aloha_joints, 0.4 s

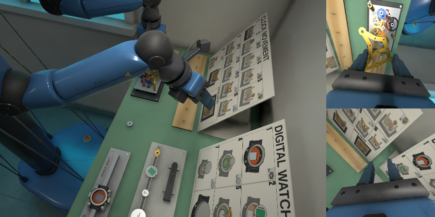R joints -4 12 103 0 -77 140, 631 -177 1078, 61 5 -79, 56 -73 39, 38. L joints -10 11 95 0 -103 79, 504 140 979, 5 0 -100, -93 36 -5, 67. Torso joints 840. Base. Camera 478 -520 1520, 8 58 -81, 100 -6 5
[-0.179, 0.186, 1.652, -0.007, -1.790, 1.377, 0.72, -0.069, 0.207, 1.793, 0.006, -1.339, 2.442, 0.41, 0.840, 0.000, 0.000, 0.000]

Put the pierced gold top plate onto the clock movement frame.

[-0.298, 0.187, 1.624, 0.001, -1.811, 1.498, 0.61, -0.069, 0.208, 1.791, 0.006, -1.339, 2.443, 0.41, 0.840, 0.000, 0.000, 0.000]
